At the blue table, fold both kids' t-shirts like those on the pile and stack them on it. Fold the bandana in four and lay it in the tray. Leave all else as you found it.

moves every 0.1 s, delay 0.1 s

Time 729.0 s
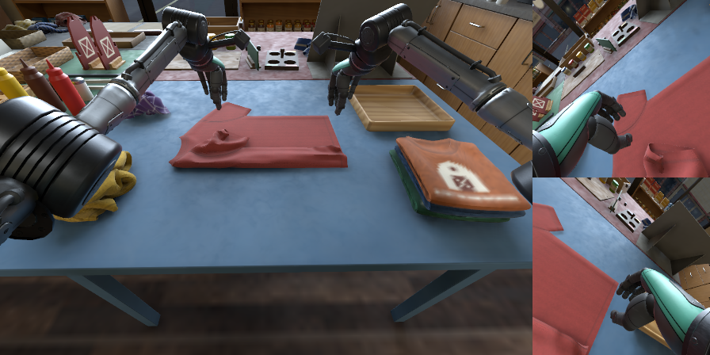C545 R544572388500600500495500600030t515524624i521569625m504570626r487570622l473572610e582539288 L466572398500600500496500400034t515478625i521429625m504429626r487428622l473426609e445537292 E500530

hold
B501500500
B505500500
B511500500
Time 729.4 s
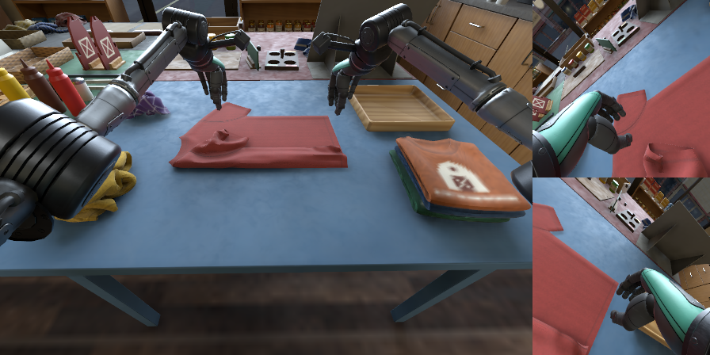C545 R544572388500600500495500600030t515524624i521569625m504570626r487570622l473572610e582539288 L466572398500600500496500400034t515478625i521429625m504429626r487428622l473426609e445538292 E500530

B517500500
B522500500
B526500500
B528500500
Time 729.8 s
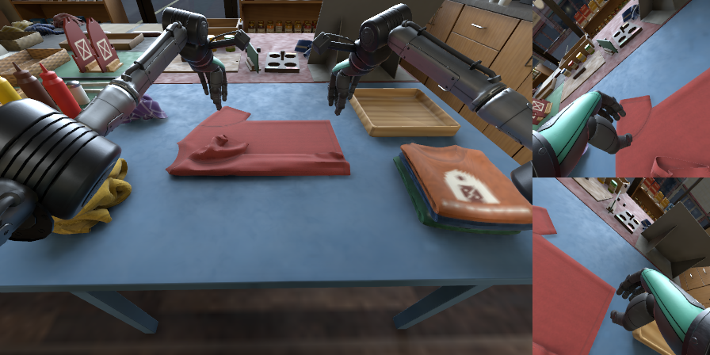C545 R544573388500600500495500600030t515524624i521569625m504570626r487570622l473572610e582539287 L466572398500600500496500400034t515478625i521429625m504429626r487428622l473426609e445538291 E500530

B530500500
B531500500
B531500500
B529500500
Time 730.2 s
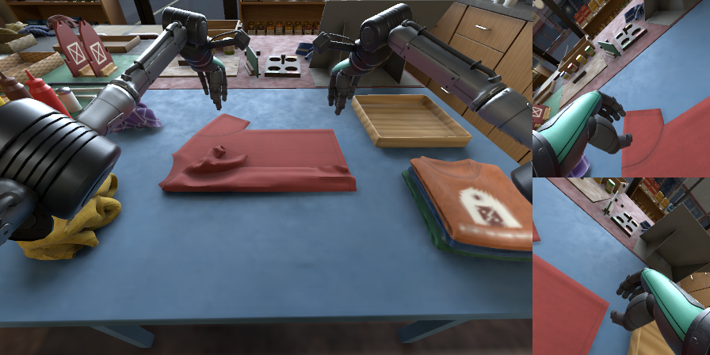C545 R544572388500600500495500600030t515524624i521569625m504570626r487570622l473572610e582539287 L466572398500600500496500400034t515478625i521429625m504429626r487428622l473426609e445538291 E500530

B526500500
B522500500
B517500500
B512500500
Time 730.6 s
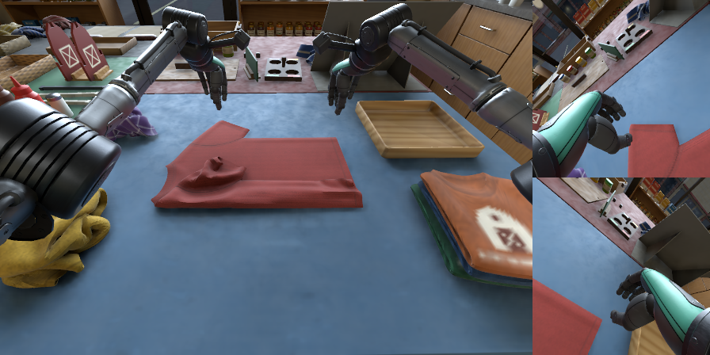C545 R544573388500600500495500600030t515524624i521569625m504570626r487570622l473572610e582539288 L466572398500600500496500400034t515478625i521429625m504429626r487428622l473426609e445538292 E500530

B506500500
hold
hold
hold
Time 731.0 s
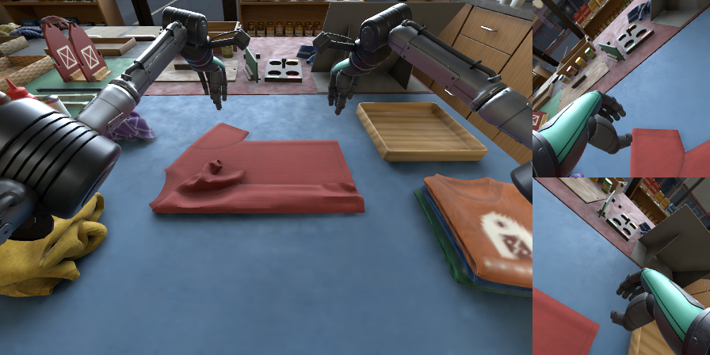C545 R544573388500600500495500600030t515524624i521569625m504570626r487570622l473572610e582539288 L466572398500600500496500400034t515478625i521429625m504429626r487428622l473426609e445538292 E500530

hold
R500502498500504500500t500501500m500498500r500498500l500499500 L499503499500499500500t500497500i500501500m500502500r500501500
R499504494500508500500t500503500l500498500 L499504497500498500500t500496499r500503500l500503500
R498506492500511500500t501511498i500495499m500497499 L499506496500497500500t501489498i500504499m500503499
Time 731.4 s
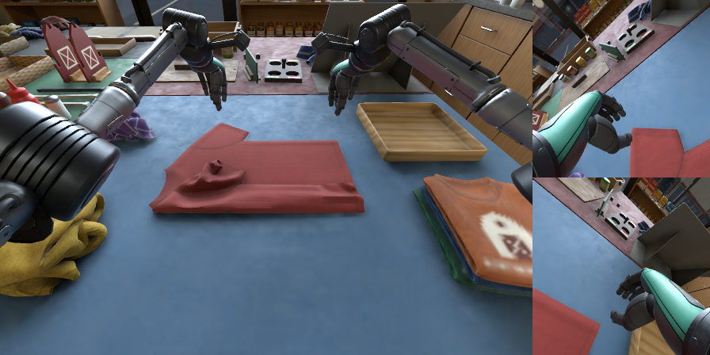C545 R544573387500600500499500600030t515524624i521569625m504569626r487569622l473571610e582539288 L466573397500600500497500400032t515477625i521429625m504429626r487428622l473426609e444538292 E500530

R499507491500513500500t500502500i500499500 L498508496500496500500t500499500i499500500m500501500
R499508490500515500500t501508498i500496499m500497499 L498510496500495500500t500494499i500503500m500502499r500501500
R499509489500517500500t499496501i500501501m500501500 L498511495500495500500t499504501i500500501m500501500
R498510488500517500500 L498511495500495500500
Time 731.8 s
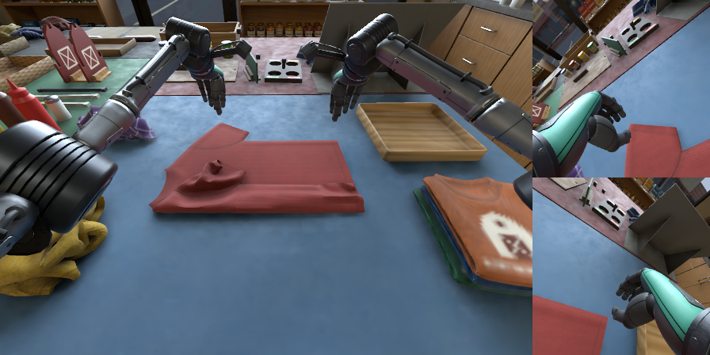C545 R543577383500600500522500597019t516532623i521566625m504566625r487568622l473570610e584542287 L466577396500600500504500400023t515470623i521432625m504432625r487431622l473429610e441545291 E500530

R498511488500517500500 L497512495500495500500
R498511489500517500500 L498512496500495500500
R498511489500516500500t500499500 L498512496500496500500
R498511489500515500500 L498511496500496500500
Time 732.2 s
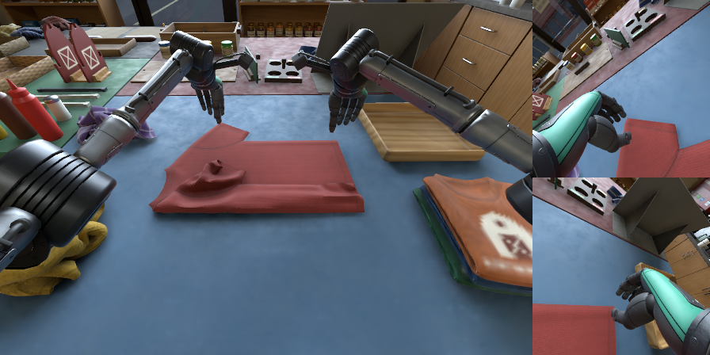C545 R543581379500600500543500590025t515527624i521567626m504568625r487568622l473570610e583544287 L465582394500600500511500401027t515474624i521431626m504432625r487431622l473429610e439548291 E500530

R499511490499514500500e495501502 L498511496499497500500
R498510492499512500500 L499509497500498500500
R499509494500510500500 L500508498500498500500
R499510495500507500500 L500507499
